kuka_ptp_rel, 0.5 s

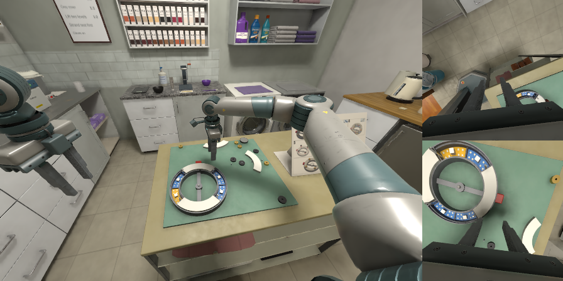R joints 95 31 -98 89 -85 84 -30, 664 -165 932, -2 1 -100, 100 -5 -2, 58. L joints 116 55 -96 124 -70 95 -41, 471 273 1090, 0 0 -100, 94 -34 0, 44. Torso joints 681. Base. Camera 140 -22 1421, 78 -21 -60, -26 -97 0

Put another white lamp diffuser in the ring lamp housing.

R: PTP_REL {A1 -3.88, A2 -7.48, A3 1.05, A4 -29.80, A5 0.49, A6 0.37, A7 -24.65}
L: PTP_REL {A1 0.03, A2 0.01, A3 0.02, A4 0.05, A5 0.03, A6 0.01, A7 0.05}
